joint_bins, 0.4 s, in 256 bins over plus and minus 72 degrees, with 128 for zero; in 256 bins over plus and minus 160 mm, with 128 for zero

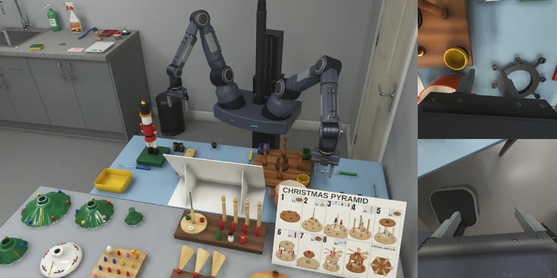R joints 10 1 -23 127 -24 43 -17, 271 -378 891, 0 0 -100, 0 -100 0, 110. L joints 42 35 13 76 -28 61 -12, 462 515 867, 0 0 -100, -13 99 0, 50. Torso joints 476. Base. Camera 1690 722 1902, -69 -44 -58, -50 86 -6

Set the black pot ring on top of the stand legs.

128 128 128 128 128 128 128 255 130 142 112 103 143 131 191 115 128 128 128 128
